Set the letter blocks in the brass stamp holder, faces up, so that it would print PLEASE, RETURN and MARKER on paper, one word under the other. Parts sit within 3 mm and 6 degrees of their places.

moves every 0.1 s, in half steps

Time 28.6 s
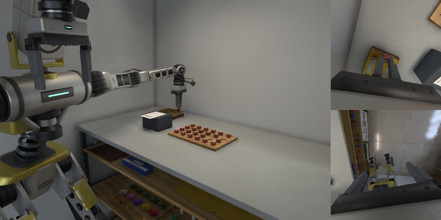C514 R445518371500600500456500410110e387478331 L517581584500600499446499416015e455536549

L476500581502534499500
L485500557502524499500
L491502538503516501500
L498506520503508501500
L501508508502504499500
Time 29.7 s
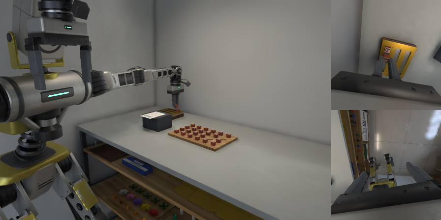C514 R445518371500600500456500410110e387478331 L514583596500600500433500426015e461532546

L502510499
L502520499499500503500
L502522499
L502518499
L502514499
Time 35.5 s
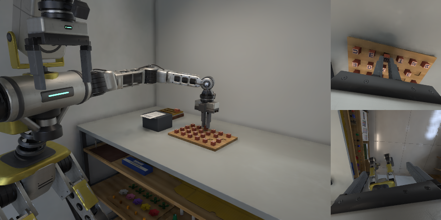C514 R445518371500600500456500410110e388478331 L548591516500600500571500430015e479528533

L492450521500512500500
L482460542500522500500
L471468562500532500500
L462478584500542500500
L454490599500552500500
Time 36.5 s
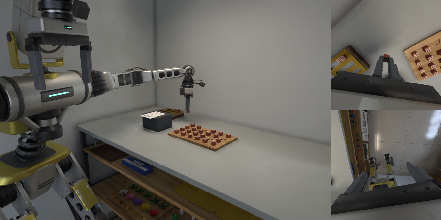C514 R445518371500600500456500410110e388478331 L528580561501600500496500400015e458534548

L449500611502560499500e478516509
L451502610501560502500e486512502
L451502610500560500500
L453500603502556499500
L461500588502548499500
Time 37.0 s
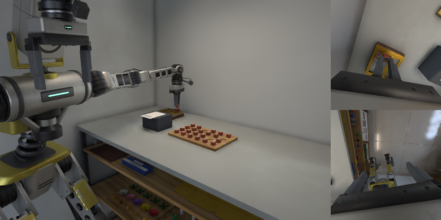C514 R445518371500600500456500410110e388478331 L516581587501600499451499413015e456535549

L471500568503538501500
L481500546503526501500
L490502526502516499500
L498508513502508499500
L500510506
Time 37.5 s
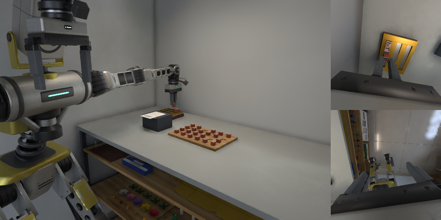C514 R445518371500600500456500410110e388478331 L511582598500600500433500426015e461532546

L502508499
L502506499
hold
hold
L500500500
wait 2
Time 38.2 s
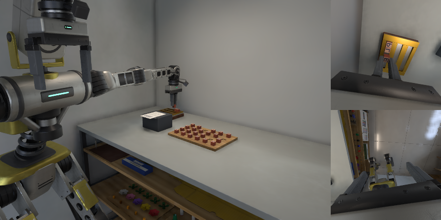C514 R445518371500600500456500410110e388478331 L511583598500600500433500426015e462532546

L500510500
L498520501499500503500
L498522501
L500518500
L501514497
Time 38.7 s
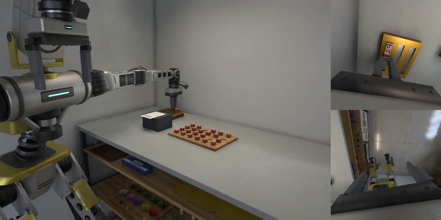C514 R445518371500600500456500410110e388478331 L511588598499600500433499426015e463532545

L505510496
L503510497
L501508497
hold
hold
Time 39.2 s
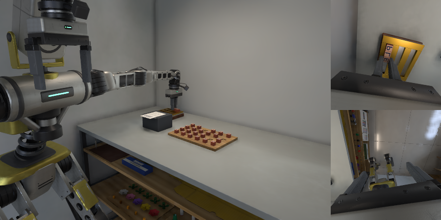C514 R445518371500600500456500410110e388478331 L512589598499600500433499426015e463533545

hold
L500500500500500500510
hold
hold
hold
L500490500
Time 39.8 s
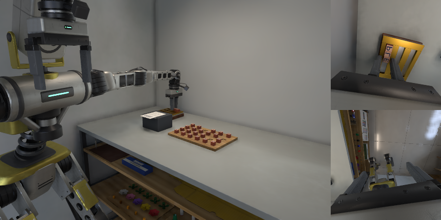C514 R445518371500600500456500410110e388478331 L512589598499600500433499426025e463533545

L500472500
L501460489
L502458474
L505460456
L507462435500502500500e455528518
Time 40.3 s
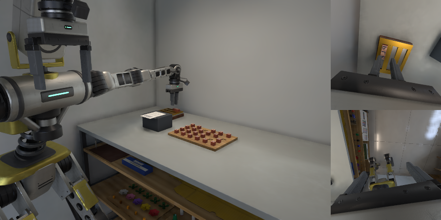C514 R445518371500600500456500410110e388478331 L512581594499600500433499426025e456534548

L508468413
L509478390
L510488375498502501500
L511496369
L511500369498502501500
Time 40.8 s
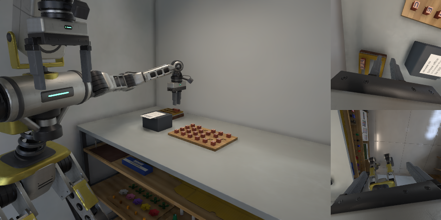C514 R445518371500600500456500410110e388478331 L515574564500600501432501427025e447540552

L511502369
L512502368498502501500
L512502368
L512506368496504501500
L512514368
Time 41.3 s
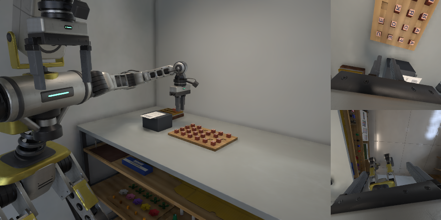C514 R445518371500600500456500410110e388478331 L517574533500600501431501428025e451537551

L512528372498502501500
L510542388
L509550409
L507546435
L504536459498502501500
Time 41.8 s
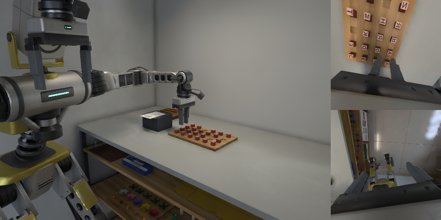C514 R445518371500600500456500410110e388478331 L520584504500600501430501429025e462533546

L502524479
L499516492
L501510496
L500506500
hold
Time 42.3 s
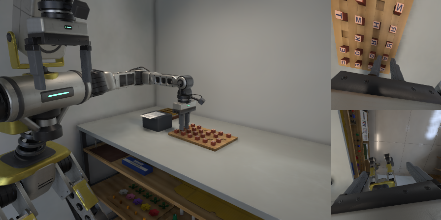C514 R445518371500600500456500410110e388478331 L520588501500600500429500429025e463532545

hold
hold
L502512499
L502524499
L500528500
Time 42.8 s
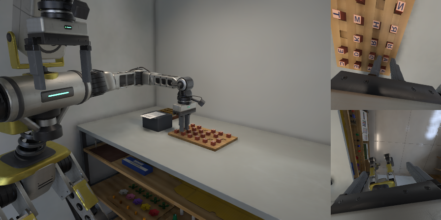C514 R445518371500600500456500410110e388478331 L521591501500600500429500429025e463533545

L500522500
L500514500
hold
hold
hold
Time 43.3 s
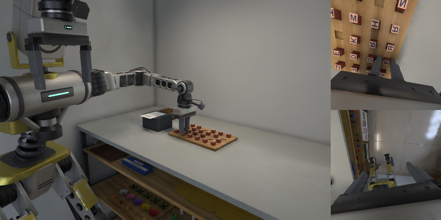C514 R445518371500600500456500410110e388478331 L521594501500600500429500429025e464533545

L498500501500500500475
hold
hold
hold
L500488500
L500468500
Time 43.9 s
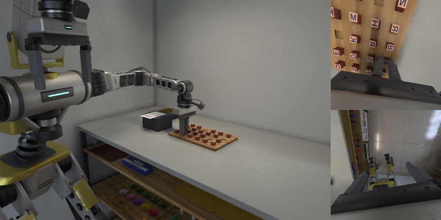C514 R445518371500600500456500410110e388478331 L520594501500600500429500429015e463533545

L500450506500494500500
L499440517500484500500
L496440535500468500500
L494442552500450500500
L491448570500436500500e469516514
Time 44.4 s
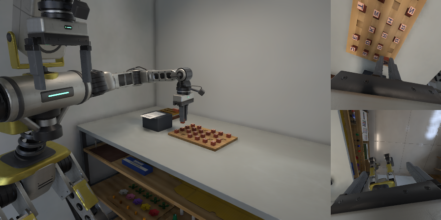C514 R445518371500600500456500410110e388478331 L520579508501600500447500415015e459533547

L489456585501424502500e464520513
L487472592501416502500e464520513
L488486594500414500500e464518513
L488496594500414500500e468520510
L488500594501414502500
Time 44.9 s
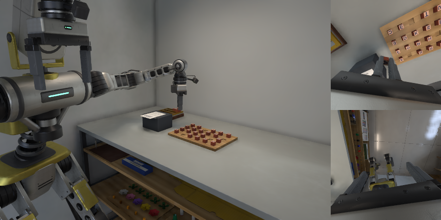C514 R445518371500600500456500410110e388479331 L517572532500600499520499402015e450539551

L488500594501414502500
L488502594502414499500e473494509
L488500594502414499500e475486508
L488500594502414499500e487484506
L490500593502414499500
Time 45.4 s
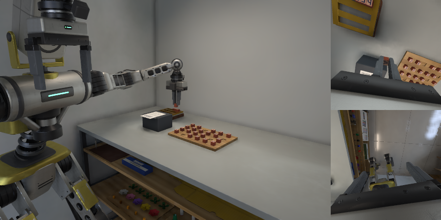C514 R445518371500600500456500410110e388478330 L514572554500600499579500439015e444537553

L490500593502414499500
L490500593500414500500
L488500594500416500500
L488500594502416499500
L488500594503414501500
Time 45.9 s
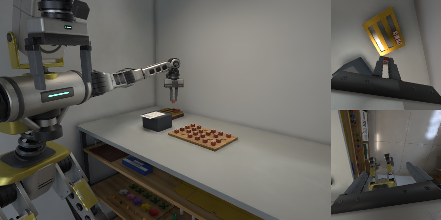C514 R445518371500600500456500410110e388478331 L511572580500600499599500514015e447535552

L492508587503420501500
L494526573502432499500
L495540556502448499500
L496546539501464502500
L499538523503480501500
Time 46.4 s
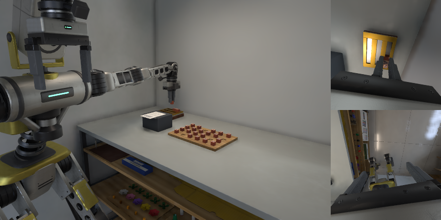C514 R445518371500600500456500410110e388478331 L508579600500600499570501571015e460531547

L502522512502492499500
L500512506
L502508499
L500506500500500500500
L498504501
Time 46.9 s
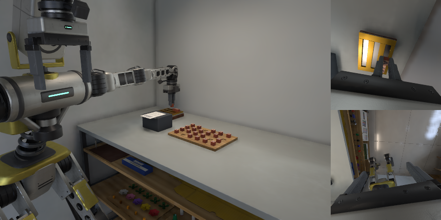C514 R445518371500600500456500410110e388478331 L508583601500600500567500574015e462532546

hold
hold
hold
L502510499
L504518499502500499500
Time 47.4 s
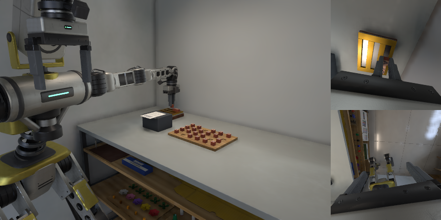C514 R445518371500600500456500410110e388478331 L508584601500600500567500574015e462532546

L502522499
L499520498
L501514497
L503510497
L503508497
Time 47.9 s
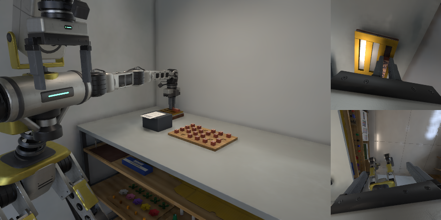C514 R445518371500600500456500410110e388478331 L509589601500600501567499574015e460533547

L502506499
L500504500
hold
hold
L502500499500500500510
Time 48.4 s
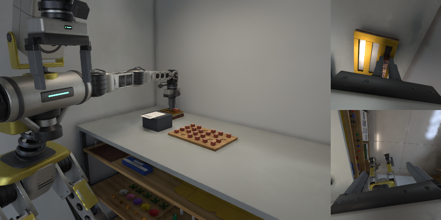C514 R445518371500600500456500410110e388478331 L509590600500600501567499574015e460533547

hold
hold
L498500501
L498496501
L500482500
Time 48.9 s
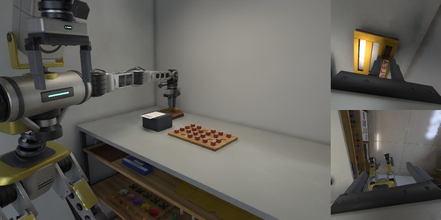C514 R445518371500600500456500410110e388478331 L509589600500600501567499574025e460533547

L501468497498502501500
L508468485500506500500
L517476469501514502500
L530488449501526502500
Re502500499 L543496425500536500500e480510509
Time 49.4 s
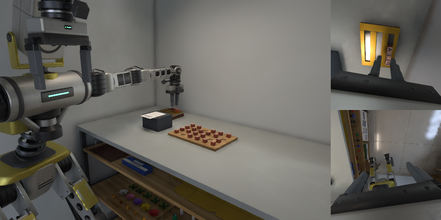C514 R445518371500600500456500410110e388478331 L513583594500600501575500566025e457532548

L554500405500544500500
L562500392497550499500
L565502387498554501500
L566500384498554501500
L566500384500554500500
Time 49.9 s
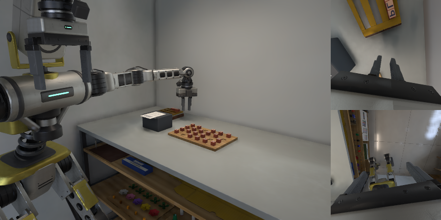C514 R445518371500600500456500410110e388478330 L528583566500600501596500527025e459533547

L565500387500554500500
L565500387498554501500
L566500384498554501500
L566500384497554499500
L565500387499554498500e564488444
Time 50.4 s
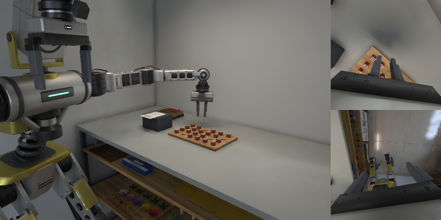C514 R445518371500600500456500410110e388478330 L547583533500600500596500472025e474531538

L565498387500554500500e565488435
L563498389500552500500e566488424
L556508400500548500500
L549512417499540498500
L536518440499528498500
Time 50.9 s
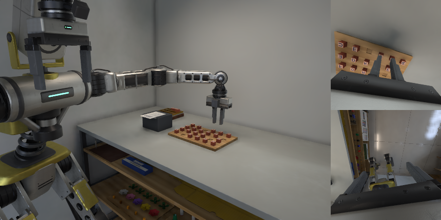C514 R445518371500600500456500410110e388479330 L562585507500600500575500434025e490529519

L523520461499518498500
L512518479500510500500
L505514490500504500500
L501508497
L500504500
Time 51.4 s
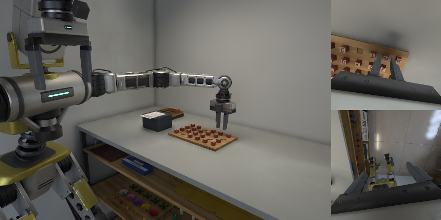C514 R445518371500600500456500410110e388479330 L565588502500600500571500430025e493531513

L500502500
hold
hold
L500512500
L502524499
L502528499
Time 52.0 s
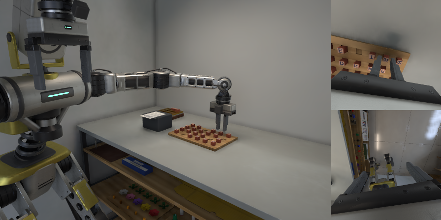C514 R445518371500600500456500410110e388479330 L565591502500600500571500430025e493532512

L500522500
L498512501
hold
L500502500
hold
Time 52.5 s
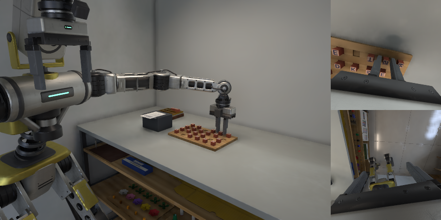C514 R445518371500600500456500410110e388479330 L565594502500600500571500430025e493533512

L500500500500500500475
hold
hold
hold
L500496500
L500478500
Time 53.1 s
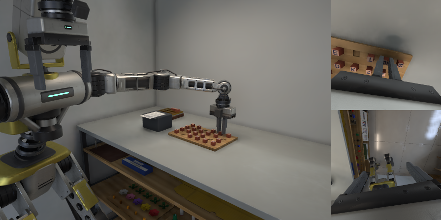C514 R445518371500600500456500410110e388479330 L565594502500600500571500430015e493533512

L499460503
L494452513500494500500
L484454528500488500500
L470462550500478500500
L459472570500468500500
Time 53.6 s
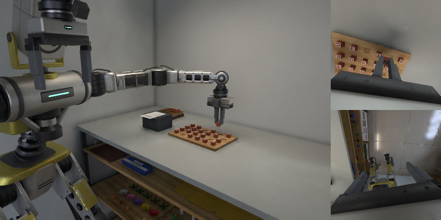C514 R445518371500600500456500410110e388479330 L561583508501600500577500436015e490529519

L448484588500460500500
L441494599498454501500
L437498604498452501500
L437500606500452500500
L439500605501452502500
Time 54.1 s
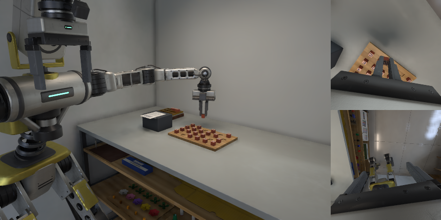C514 R445518371500600500456500410110e388479330 L546581534501600500596499473015e473530538

L439500605501452502500
L437500606500452500500
L437500604500452500500
L437500604500452500500
L439502605502452499500
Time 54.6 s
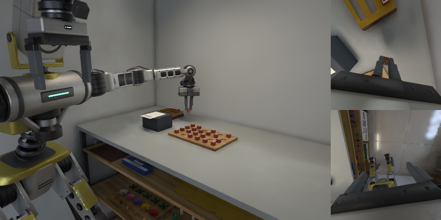C514 R445518371500600500456500410110e388479330 L529581562501600500599499517015e459533547

L437502606502452499500
L439500605500452500500
L439500605500452500500
Re499500498 L440500603500452500500e498506501
L445500591502458499500
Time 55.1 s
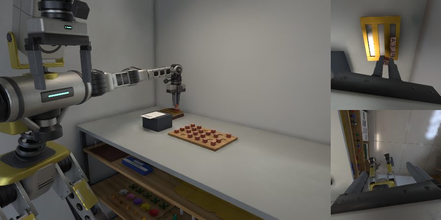C514 R445518371500600500456500410110e388479330 L515581588501600500584499555015e453534550

L457500575503466501500
L469502554503476501500
L483504533502486499500
L491506518502494499500
L498508507500498500500
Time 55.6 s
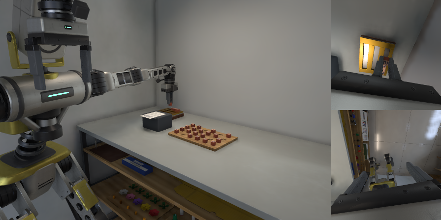C514 R445518371500600500456500410110e388479330 L505582603501600501568498573015e458532548

L501508502
L503508501
hold
L500502500
hold
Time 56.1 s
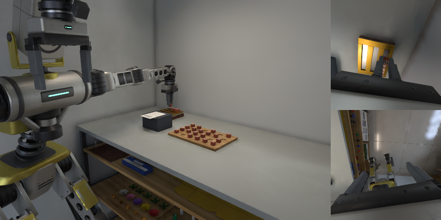C514 R445518371500600500456500410110e388479330 L505583604501600501568499574015e460532547

hold
hold
L502510499501498502500
L500520500
L500522500
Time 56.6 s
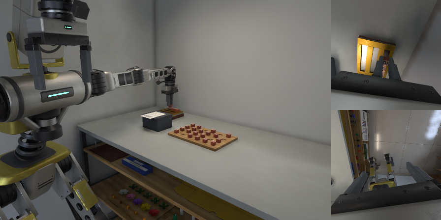C514 R445518371500600500456500410110e388479330 L505585604500600501567499574015e460532547

L498520501
L502514499
L503510497
L503508497
L502506499
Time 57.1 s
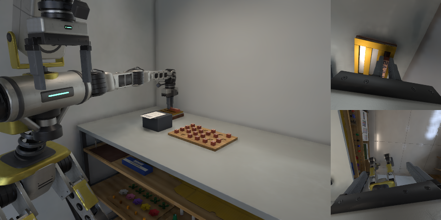C514 R445518371500600500456500410110e388479330 L506589603500600501567499574015e459533547

L502504499
hold
hold
hold
L500500500500500500510
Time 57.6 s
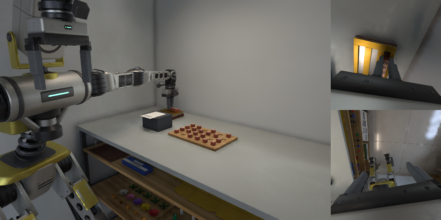C514 R445518371500600500456500410110e388479330 L506590603500600501567499574018e460533547

hold
hold
hold
L500490500
L499472498
L502466493
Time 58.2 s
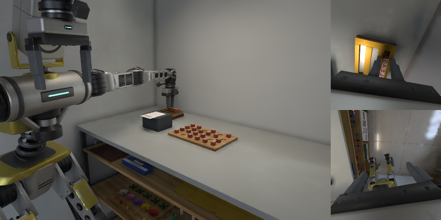C514 R445518371500600500456500410110e388479330 L506587603500600501567499574025e460533547

L508472481
L519484462
L527494441500502500500
L535498419
L541500405
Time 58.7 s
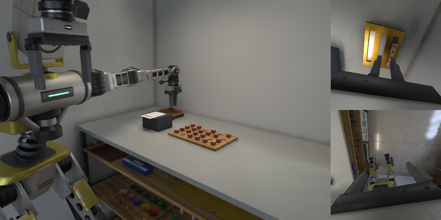C514 R445518371500600500456500410110e388479330 L510583593500600501568499574025e451534551

L546500395498502501500e496510499
L549500392
L551500391
L550502394498502501500
L550500394
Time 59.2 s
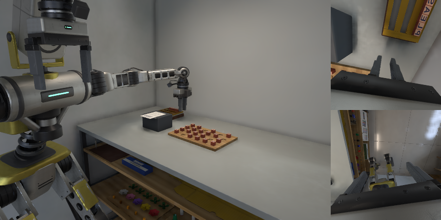C514 R445518371500600500456500410110e388479330 L524583563500600501569499573025e453534550

L548500392498502501500
L548500392
L550500394497502499500
L546502401
L540510414500502500500
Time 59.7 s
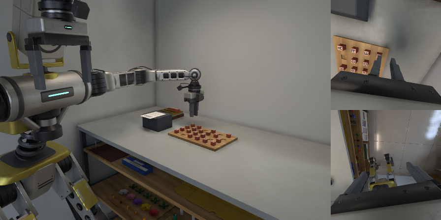C514 R445518371500600500456500410110e388479330 L536583537500600500570500572025e465532544

L531516433500502500500
L523520453
L512518473
L506514487
L503510495
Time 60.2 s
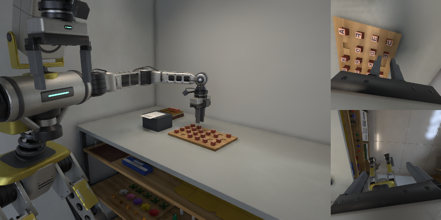C514 R445518371500600500456500410110e388479330 L542588523500600500570500571025e472531539

L499508498
L500504500
hold
hold
hold
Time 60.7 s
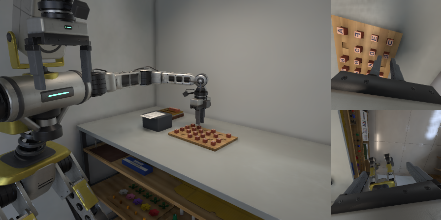C514 R445518371500600500456500410110e388479330 L542589523500600500570500571025e472532539

L500512500
L500524500
L500528500
L500522500
L500512500
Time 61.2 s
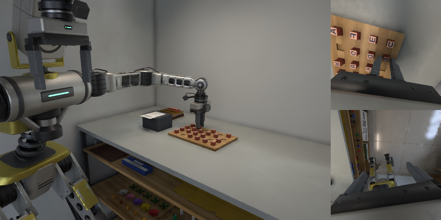C514 R445518371500600500456500410110e388479330 L542594523500600500570500571025e472532539

hold
hold
L500500500
L500500500500500500475
hold
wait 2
